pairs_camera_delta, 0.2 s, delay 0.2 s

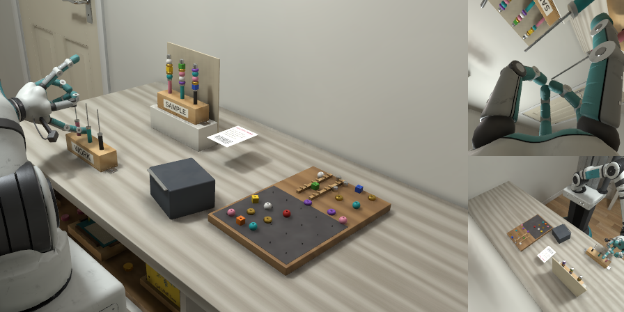R -413 -163 1285, 65 -34 68, -76 -33 55, 7, tips 0 -11 133, 96 -32 141, 8 9 133, -8 9 133, -98 -32 140. Base. Camera 622, 3 -89 -46

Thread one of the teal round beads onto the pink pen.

position x=-1 y=-5 z=-3 grip=+6 thumb thumb_x=+0 thumb_y=-3 thumb_z=+0 index index_x=+16 index_y=-5 index_z=-11 middle middle_x=+0 middle_y=+3 middle_z=+0 ring ring_x=-1 ring_y=+3 ring_z=+0 little little_x=-13 little_y=-5 little_z=-10 | base forward=+0 left=+0 turn_left=+0.0
